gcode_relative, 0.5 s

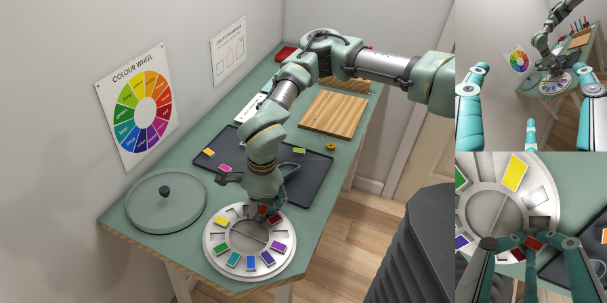R 428 -274 830, -1 -2 -100, -47 -88 2, 24, tips 0 -19 146, 18 10 146, -18 9 146. L 425 107 1051, 23 -97 -7, -97 -22 -4, 142, tips 0 82 147, 71 -41 147, -71 -41 147. Base. Camera 476 229 1460, 4 -75 -66, -100 0 -6

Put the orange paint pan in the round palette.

T1 G91 G1 X1.4 Y-15.4 Z30.2 A0.0 B0.0 C-5.1 S35.7
T1 M100 (thumb) 0.0 -5.1 0.3
T1 M100 (index) 4.2 2.5 0.2
T1 M100 (middle) -4.3 2.4 0.2
T2 G91 G1 X0.0 Y-0.3 Z0.0
